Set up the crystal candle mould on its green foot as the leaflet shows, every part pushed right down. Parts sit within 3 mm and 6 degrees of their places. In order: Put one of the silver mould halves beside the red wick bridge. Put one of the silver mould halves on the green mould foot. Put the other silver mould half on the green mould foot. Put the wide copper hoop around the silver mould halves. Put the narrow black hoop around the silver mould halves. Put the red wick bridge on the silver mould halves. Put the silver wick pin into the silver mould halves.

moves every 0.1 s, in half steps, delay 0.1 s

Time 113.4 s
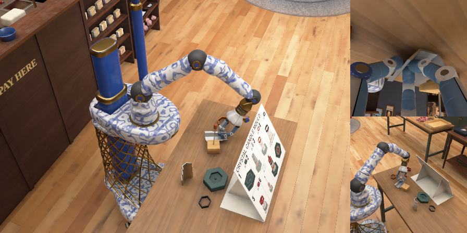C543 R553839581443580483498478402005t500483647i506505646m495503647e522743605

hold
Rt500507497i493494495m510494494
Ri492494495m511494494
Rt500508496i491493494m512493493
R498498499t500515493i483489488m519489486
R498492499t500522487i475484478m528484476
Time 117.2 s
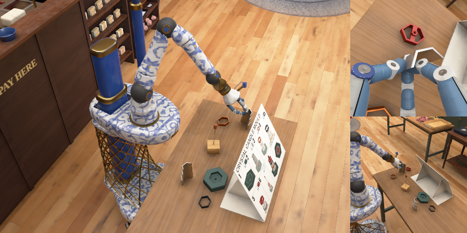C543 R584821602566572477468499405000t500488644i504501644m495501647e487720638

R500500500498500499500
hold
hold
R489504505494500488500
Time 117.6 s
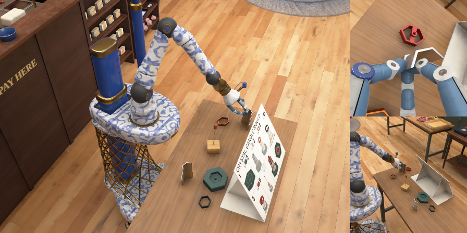C543 R584821602566571477468499405000t500488644i504501644m495501647e488721641

R483504507488500479500e486554608
R489500509489500485500e490540572
R497504498e500518527
R500508497e505508506
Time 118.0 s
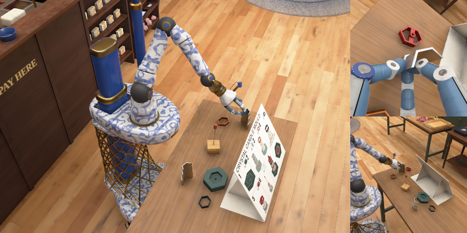C543 R582821603573563473468496405000t500488644i504501644m495501647e486728655

R499506502e504502501
Re503502500
hold
R500504500500500500500
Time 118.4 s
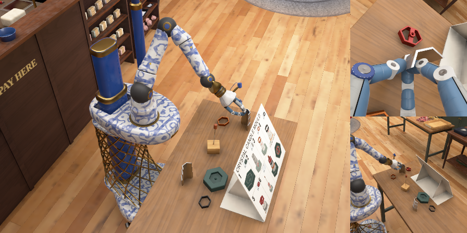C543 R582822603573562473468496405000t500488644i504501644m495501647e487729656

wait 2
Rt500514492i481489485m524488482
Rt500505498i493496496m509495495
Rt500499500i501500500m499500500
Rt500499500i501500500m499500500
Rt500498499i501500499m499500499
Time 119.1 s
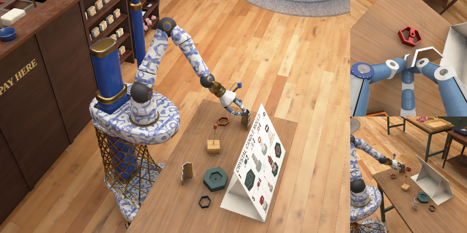C543 R582822603574562473468497405002t500487645i506503645m493503648e487729656

Rt500498500i501500499m499500499
Rt500494501i506503500m495503499
Rt500492502i510506501m489507499
Rt500491502i511507502
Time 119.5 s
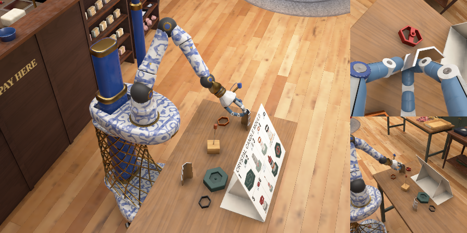C543 R582823603573562473468496405007t500483645i507504644m491504647e487729656

Rt500496501i506504502m494504500
R498498499t500501500m499501500
R490492503t500504500
R483484507t500504500
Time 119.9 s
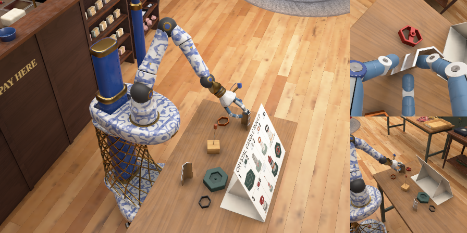C543 R582822603573562473468496405025t500477646i517510646m483509646e487729656

R473478510
R466472513
R463472513
R469474509
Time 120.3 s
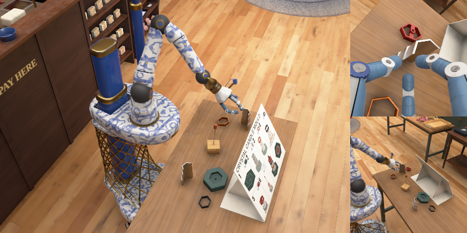C543 R575817606573562473468497405023t500481646i517510647m483509646e478725655

R482486504
R494496501
hold
hold
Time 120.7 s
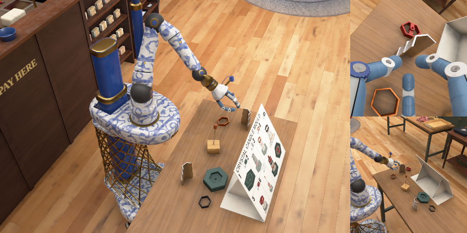C543 R572814607573562473468497405023t500481646i517510647m483509646e472722654

hold
Re499494487
Re502486474
R500498500e502482470
Re501482468
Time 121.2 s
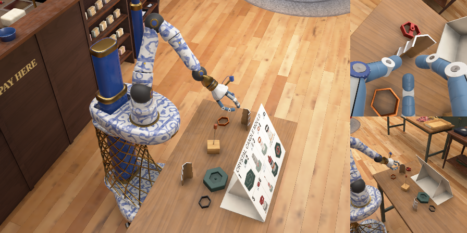C543 R572814607573562473468497405023t500481646i517510647m483509646e472721651

Re502484467
Re502486467
Re503484465
R500498500e504484461
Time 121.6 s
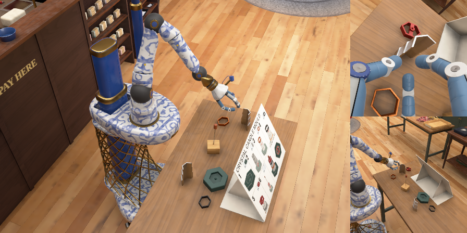C543 R572814607573562473468497405023t500481646i517510647m483509646e472717645

Re505484459
R500498500498500499500e506486455
Re505486452
R500496500t500498500i501501500m499501500e503488451
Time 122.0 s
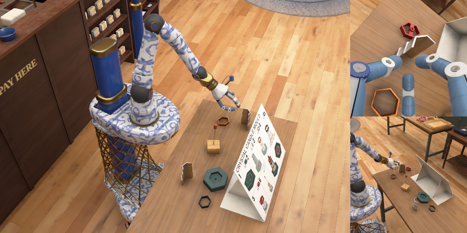C543 R572814607574562473468497405023t500481646i517510647m483509646e473714636

R500478497499500502500e487486453
R498458496500500503500
R493440493503498507500
R486430485503498510500
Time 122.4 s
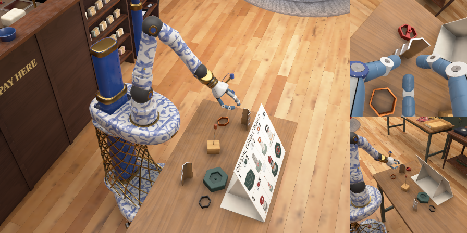C543 R572809607573563472467496406025t500479646i518510647m482510646e470711625

R478430476505500511500
R454440454506500516500
R430454430506498522500e427536307
R416478415508498526500e424556329
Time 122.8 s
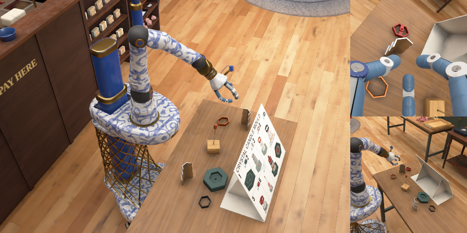C543 R567796603569568475468497405026t500479646i518510647m482510646e456709595

R411502408509498529500e425566367
R412512407508500530500e427568396
R414514404508500530500e433566422
R419514400508500533500e439560441
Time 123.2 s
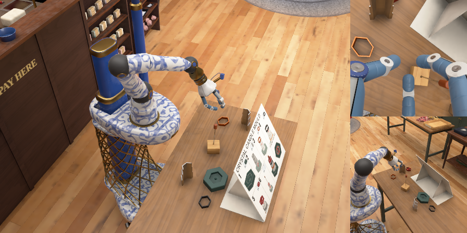C543 R546794582553583482470498405026t500479646i518510647m482510646e438723564

R423514395508500533500e453554456
R431514391508500533500e465544467
R436514387507500532500e480534476
R441516383506500529500e491528479
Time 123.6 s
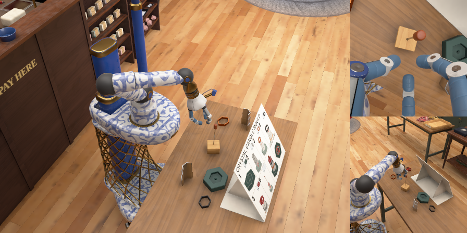C543 R528797559532594491472500404026t500479646i518510647m482510646e427736552

R445516379506502529500e502522480
R447516378505502528500e511520478
R449518382504500525500
R454524396502500521500
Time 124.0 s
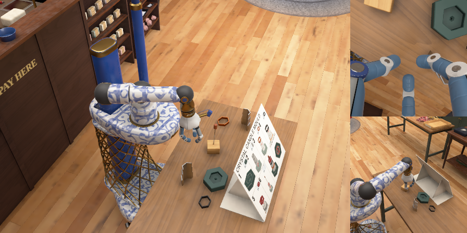C543 R514801534512599498473501404026t500479646i518510647m482510646e426743547

R462530416501502516500
R475532442497502510500
R485530467
R493518485
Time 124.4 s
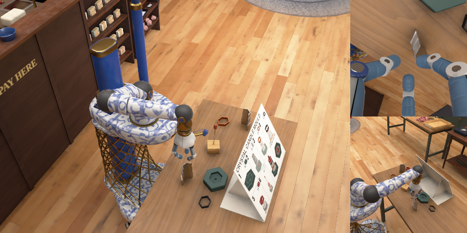C543 R506808516501600502473502404026t500479646i518510647m482510646e428748542

hold
hold
hold
hold
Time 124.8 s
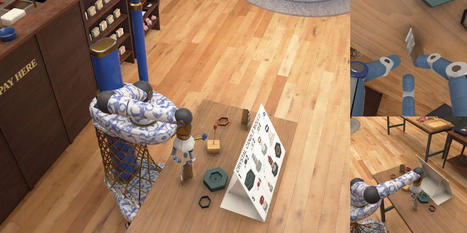C543 R505810515500600500473500404026t500479646i518510647m482510646e427749542

R498508496
R497518493499502502500
R499524494
R500526497t500502500i498498500m501499500
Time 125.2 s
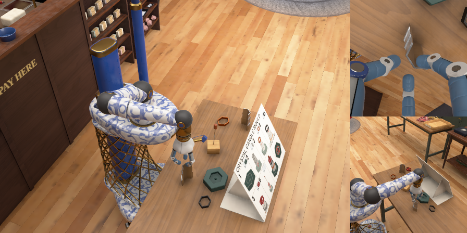C543 R504813514500600499472499404026t500479646i518510647m482510646e427749542

R498526499t500504500i496497500m503498500
R500520500t500504500
R502510501t500504500i496498500m504498500
Rt500504500m504498500
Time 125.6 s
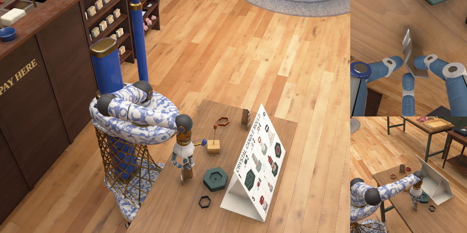C543 R504818513499600499472499404018t500482646i514508647m485508646e427752540

Rt500502499i496498498m503498499
Rt500509496i488493493m511494494
Rt500504500i496498500m503499500
Rt500501502i503502502m501500502
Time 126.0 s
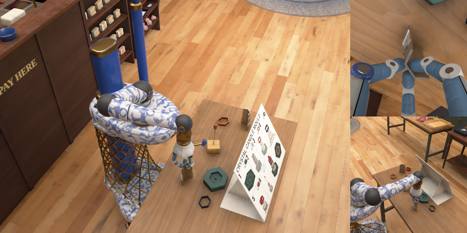C543 R504818513500600499472499404008t500487645i509505645m489506645e427752540

Rt500495502m500501503
Rm503499501
Rm504498500
Rm505497500
